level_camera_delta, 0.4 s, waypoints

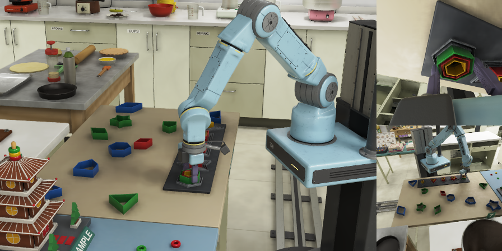R 19 693 1383, 0 100 0, -37 0 93, 56. Base. Camera 1527, 0 36 93, 100 0 0

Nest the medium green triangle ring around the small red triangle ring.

R500498500500500500515 B500500500
